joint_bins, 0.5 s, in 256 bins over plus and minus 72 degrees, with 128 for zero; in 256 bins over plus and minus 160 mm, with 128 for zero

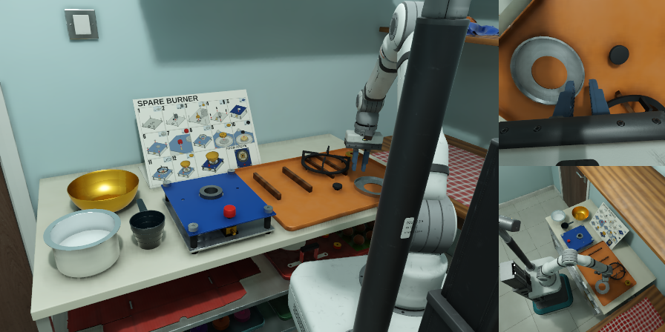R joints 16 29 106 0 46 0, 554 -146 79, -1 0 -100, 29 96 0, 20. Torso joints 435. Base. Camera -451 436 585, 89 -18 -42, -19 -98 3

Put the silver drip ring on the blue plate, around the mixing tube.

127 136 130 128 117 129 46 128 128 128 128
